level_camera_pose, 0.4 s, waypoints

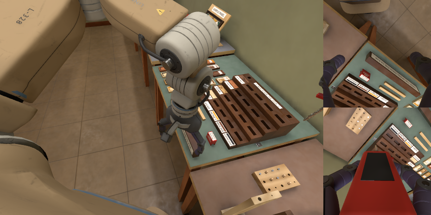R 360 208 225, 11 97 21, -80 -4 60, 34, tips 0 -27 145, 0 24 146. L 53 418 237, 1 100 -1, -84 1 54, 101, tips 0 59 146, 0 -59 146. Base. Camera 714, 0 74 67, 100 0 0
R590552306511597521420496560034t500500500i500500500 L513604309501600499416501554101t500500500i500500500 B500500500

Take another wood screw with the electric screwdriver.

R592558306511597520423496564019t500539481i500448462 L513604309501600500416501554102i500500501
